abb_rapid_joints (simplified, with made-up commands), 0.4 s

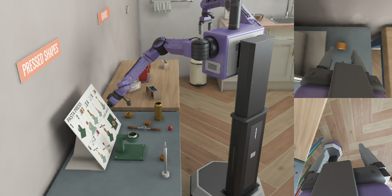R joints 132 9 -13 54 32 -93 12, 622 -387 377, 0 0 -100, 0 -100 0, 94. L joints 89 2 -51 84 141 -31 -76, 485 632 55, 37 47 -80, 65 -75 -14, 56. Torso joints 802. Base. Camera -981 1351 873, 74 -53 -42, -59 -80 -4
T_ROB_R: MoveAbsJ [132.0,8.9,-12.9,53.5,31.7,-93.1,11.9], v10, fine, tool0;
T_ROB_R: g_MoveTo 94.0;
T_ROB_L: MoveAbsJ [88.5,1.6,-50.9,84.2,141.3,-31.1,-76.3], v10, fine, tool0;
T_ROB_L: g_MoveTo 55.6;
Set_torso [802.3];
Set_base [0.0,0.0,0.0];

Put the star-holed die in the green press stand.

T_ROB_R: MoveAbsJ [131.9,8.9,-12.9,53.5,31.7,-93.1,11.8], v10, fine, tool0;
T_ROB_L: MoveAbsJ [84.6,5.8,-49.9,76.4,138.9,-28.8,-74.6], v80, fine, tool0;
